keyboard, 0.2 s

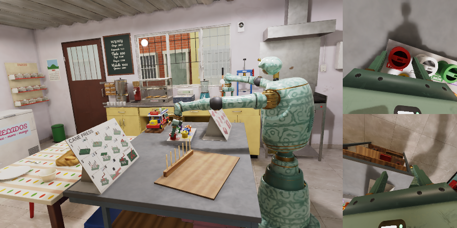R 557 336 2095, 0 100 -1, 97 0 24, 69. L -19 477 1485, -29 95 5, 15 0 99, 69. Base. Camera 1413, -1 21 98, 100 7 0

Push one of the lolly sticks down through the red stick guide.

L> r2
